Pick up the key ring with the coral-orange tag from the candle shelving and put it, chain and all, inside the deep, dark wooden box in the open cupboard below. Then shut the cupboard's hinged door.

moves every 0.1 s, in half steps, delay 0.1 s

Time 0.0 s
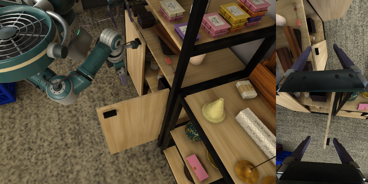C555 R482666389508598518538513408080e442625339 L480667482527595485407522471080e427630527

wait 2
L504502498497498500500
L508504494493492499500e500512497
L515506489489488498500e498524496
L520508483486484495500e502530491
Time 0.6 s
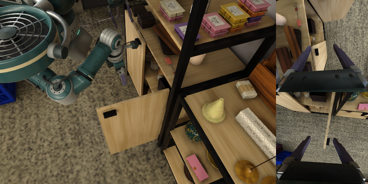C555 R482666389508598518538513408080e442625339 L482667481528594482408521468080e427631527

L526512477481482497500e505536488
L531512468477480496500e506542484
L537512458473480495500e511546478
L539510447470482495500e518550473
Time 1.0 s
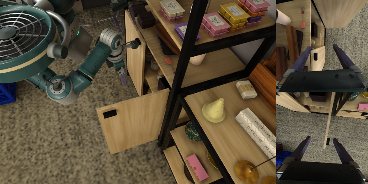C555 R482666389508598518538513408080e442625340 L487669476533591474413518454080e428638524

L541508435470484495500e528552469
L544502426469486496500e535550464
L543496415470490495500e540546458
L540490410471494496500e544540456
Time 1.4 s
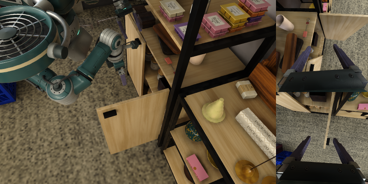C555 R482666389508598517538513408080e442625340 L495671463539583460419509442080e433647519

L535484406473498495500e545534455
L531480410476500494500
L525478415480502493500
L518478425484504494500
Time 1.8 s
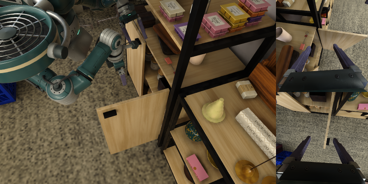C555 R482666389508598517538513408080e442625340 L502668445542573447420502440080e442654510

L513478437487504497500
L510482453491504498500
L505488470494502498500e515500489
hold
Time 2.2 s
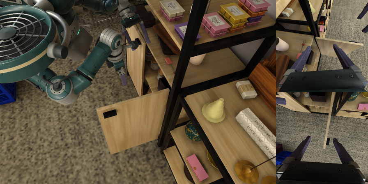C555 R482666389508598517538513408080e442625340 L505664434543568440419500442080e449656503

L500498497
hold
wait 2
R500504500 L500506500
R500514500e500514500 L500516500e499516499
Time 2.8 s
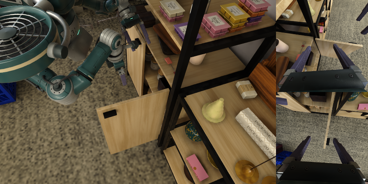C555 R482666389508598518538513408080e442625339 L505663433543567440419499442080e450656503

R500530500e500530500 L500530500e500530500
R500544500e500544500 L500542500e500542500
R500554500e499550499 L500552500e496548502
R500556500e499552499 L500558500e493550502
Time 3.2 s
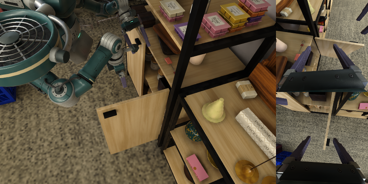C555 R482671389508598518538513408080e442630339 L505669433543567440419499442080e450661503

R500552500e499548499 L500554500e496548502
R500546500e500546500 L500546500e500546500
R500544500e500544500 L500542500e500546500
R500544500e500546500 L500544500e500546500
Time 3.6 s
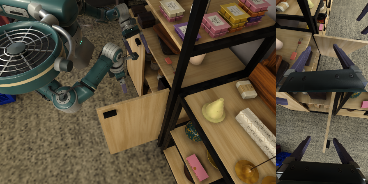C555 R482682389508598518538513408080e442640339 L505680433543567440419499442080e449670503

R500544500e500544500 L500544500e500546500
R500544500e500546500 L500544500e500546500
R500542500e500544500 L500542500e501544501
R500544500e500544500 L500544500e500544500
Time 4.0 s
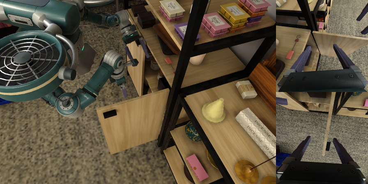C555 R482690389508598518538513408080e442649339 L505688433543567440419499442080e449679503

R500544500e500544500 L500544500e500544500
R500544500e500544500 L500544500e500544500
R500538500e500542500 L500538500e503542500
R500528500e501534501 L500528500e508536499
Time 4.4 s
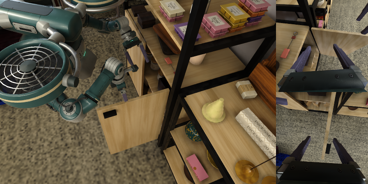C555 R482699389508598518538513408080e442657339 L505697433543567440419499442080e449688503

R500514500 L500514500e506522500
hold
hold
hold
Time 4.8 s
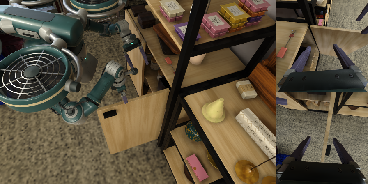C555 R482703389508598518538513408080e442662339 L505700433543567440419500442080e450693503

hold
hold
R493502486501496496500 L519502506499500499492
R487504470504492493500 L540504512497500497475
R477508448505486488500 L568506520497500495500
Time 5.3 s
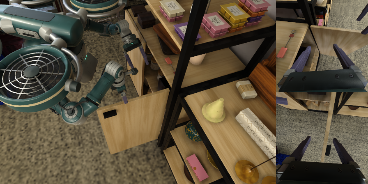C555 R482703388509598518538513409080e442662339 L506701433543567439419499442080e450693503

R467510431507482483500 L588508527495500493460
R457508416507480480500 L603510535494500492465
R450504408509480478500 L606510537495500493467
R449500407509482478500 L603510538
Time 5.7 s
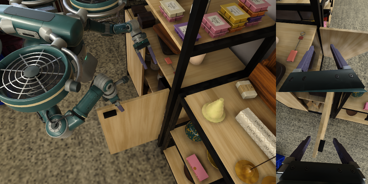C555 R476704376517596524550512414080e428665325 L522702438545564437418500442054e454691501

R446498407510484480500 L600508538499498499500
R442494409509488481500 L586506533
R441492410509490481500 L573504530501498501500
R441490416509494484500 L555502525
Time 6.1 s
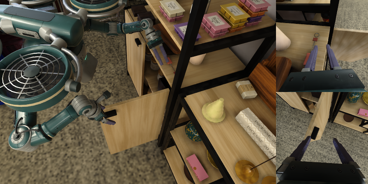C555 R465704358528590532560510421080e400662314 L541704445545562436418500442030e463686496

R446490425508496485500 L542502519501498501500
R458492442505498488500 L525500511
R471494461504498493500
R486498480
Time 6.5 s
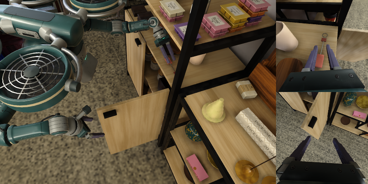C555 R455702343536585538564507423080e378649315 L550704449545563436419500442030e469680491

R494500495500500500500
R499500499
hold
hold
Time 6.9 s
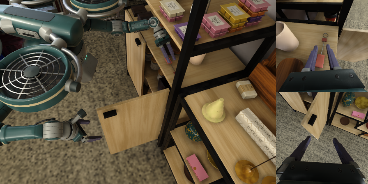C555 R453701341537584539564507423080e375647316 L550704449545563437419500441030e469680491

hold
L503510497504502504500
L504520496510504506500
L507530493513506509500
L507534493513508509500
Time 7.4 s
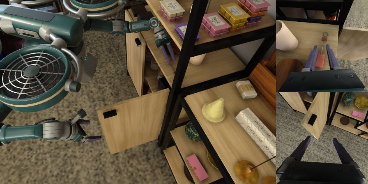C555 R453701341537584539564507423080e375647316 L550706449543566438418500442030e470679490

L504532496510506506500
L501526499
L500516500
L500508500501500501500
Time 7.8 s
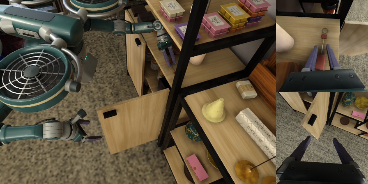C555 R453701341537584539564507423080e375647316 L551712448538571441416500446030e473676486

L500502500
L500502500500500500470
hold
hold
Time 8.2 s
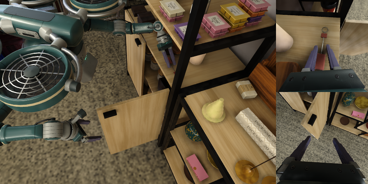C555 R453701341537584539564507423080e375647316 L551713448538572442416500446030e473676485

hold
hold
R500500500
hold
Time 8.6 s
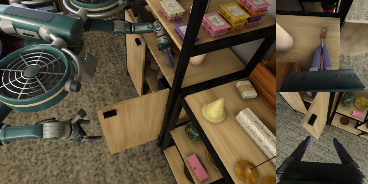C555 R453701341537584539564507424080e375647316 L551713448538572441416500446004e473676486

hold
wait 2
L494490498
L488478495500498500500
L479468497499496499500
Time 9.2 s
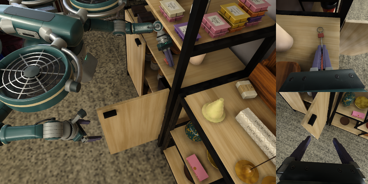C555 R453701341537584539564507424080e375647316 L551712448538572442416500446004e473676486

L466464499499492499500e475528531
L446462500499488501500
L429464501497482503500
L417464504497478503500
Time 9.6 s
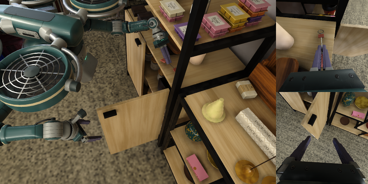C555 R453701341537584539564507424080e375647316 L544705448542571444419500441004e468681492

L411464504497476503500
L412462505497474503500
L417462504497472503500e462508533
L425464503496470502500e473508521
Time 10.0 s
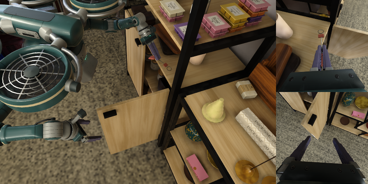C555 R453701341537584539564507424080e375647316 L528698448550571450430499428004e458685503

L438468501497472500500
L455474500499478499500
L472482502499484499500
L486492501
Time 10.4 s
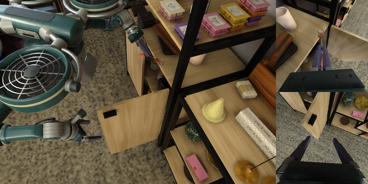C555 R453701341537584539564507424080e375647316 L515692449558570459444498417004e454686506

hold
hold
L500498500500500500500
hold
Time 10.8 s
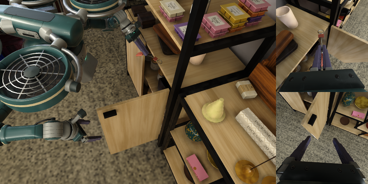C555 R453701341537584539564507424080e375647316 L513691449560570461447497415004e454686507

hold
R500502500 L500502500
R500508500e500510500 L500508500e499508499
R500518500e500520500 L500518500e499518499
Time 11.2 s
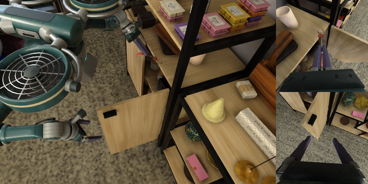C555 R453702341537584539564507423080e375647316 L513691449560570461448497415004e454686507

R500526500e500530500 L500528500e501528499
R500536500e500536500 L500536500e501538499
R500544500e500542500 L500544500e500544500
R500552500e500546500 L500552500e496548502
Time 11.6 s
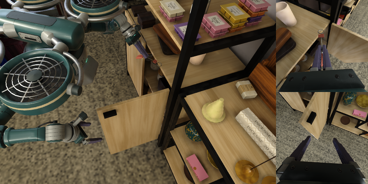C555 R453708341537584539564507424080e375652316 L513697449560570461448497415004e453691506

R500556500e500548500 L500558500e493550502
R500552500e500546500 L500552500e496548502
R500546500e500544500 L500544500e500546500
R500548500e500546500 L501546501e500546500
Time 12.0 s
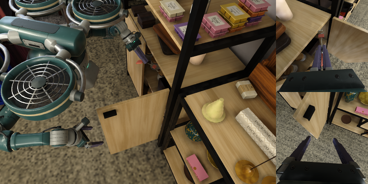C555 R453718341537584539564507424080e375661316 L513707449560570461448497415004e452701507

R500544500e500546500 L501544501e500546500
R500544500e500544500 L500544500e500544500
R500542500e500542500 L500542500e500542500
R500542500e500542500 L500542500e500542500
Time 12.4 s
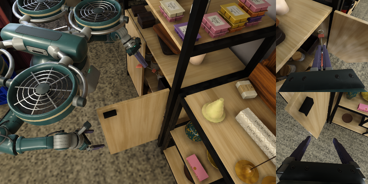C555 R453727341537584539564507424080e375670316 L513716449560570461448497415004e452710507

R500542500e499544501 L500542500e500542500
R500542500e499544501 L500542500e503542500
R500546500e500546500 L500544500e501546499
R500544500e500546500 L500544500e500546500
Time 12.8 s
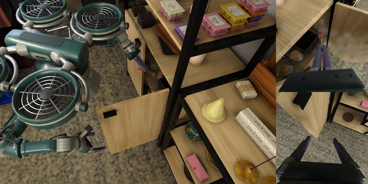C555 R453735341537584539564507424080e375679316 L513725449560570461448497415004e453718507

R500542500e500544500 L500544500e500544500
R500544500e500544500 L500544500e500544500
R500544500e500544500 L500544500e500544500
R500546500e500544500 L500544500e500544500
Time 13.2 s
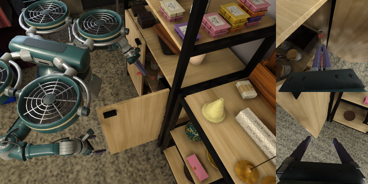C555 R453744341537584539564507424080e375688316 L513734449560570461447497415004e453727507

R500546500e500544500 L500546500e499544501
R500542500e499544501 L500544500e501544501
R500544500e499546501 L500544500e503546500
R500550500e500548500 L500548500e500548500
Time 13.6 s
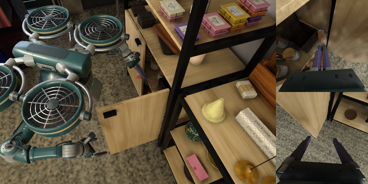C555 R453753341537584539564507423080e375696316 L513742449560570461448497415004e452736507

R500548500e500548500 L500548500e499548499
R500544500e500544500 L500544500e500544500
R500544500e500544500 L500544500e500544500
R500544500e500544500 L500544500e500544500
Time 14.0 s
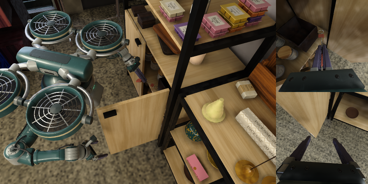C555 R453762341537584539564507424080e375705316 L513751449560570461448497415004e453745507

R500540500e499544501 L500540500e503542500
R500532500e499544501 L500532500e508540499
R500522500e499534501 L500522500e507530498
R500512500e499518501 L500512500e504516498
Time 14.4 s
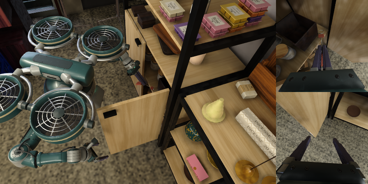C555 R453770341537584539564507424080e375714316 L513759449560570461448497415004e453753507

hold
hold
L500502500
hold
hold
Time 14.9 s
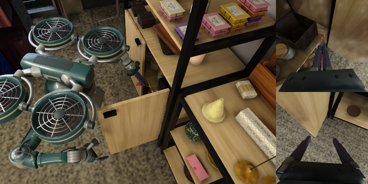C555 R453770341537584539564507423080e375716316 L513760449560570461448497415004e454755506

L515498498500494497500
L532494497500486494500
L558488495499478489500
R501500499 L578480494500474484500
L595472498503474479500
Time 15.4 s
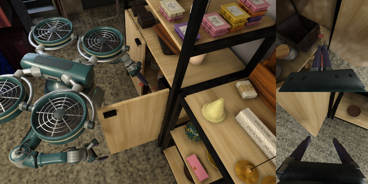C555 R453771341537584539564507423080e375716316 L519759448565568466454499411004e457755503

L601468507507476471500
L597470517511486467500
L585476522515498465500
L572484527518506465500
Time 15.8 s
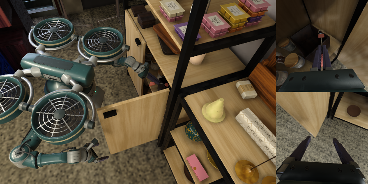C555 R453770341537584539564507423080e375716316 L538753449580556479469509405004e463754496

L563492526519512466500
L555502525522514469500
L550510525524516473500
L544526528522512482500
